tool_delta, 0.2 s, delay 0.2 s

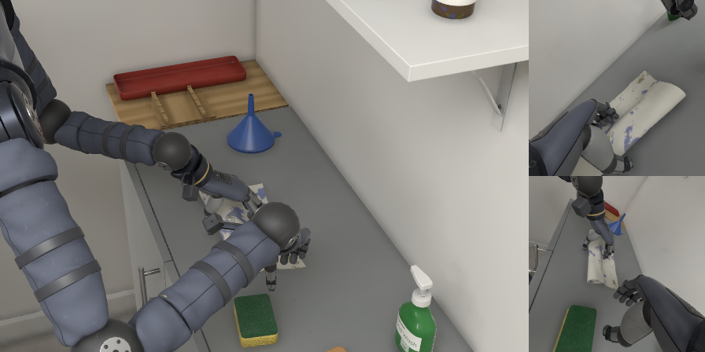R 30 962 1007, 0 100 1, 17 -2 98, 50, tips 15 14 125, 21 80 126, 4 79 126, -13 79 122, -28 82 109. L -53 1052 1229, 3 100 1, -98 3 -21, 70, tips 14 -4 124, 21 -89 125, 4 -89 125, -12 -90 122, -27 -88 110. Base. Camera 1067, 1 60 80, 100 -1 0

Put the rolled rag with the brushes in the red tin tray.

R500500500500500500499t500500500i500500500m500500500r500500500l500500500 L500500502500500500481t501487500i500513500m500512500r500512500l499509500 B500500500
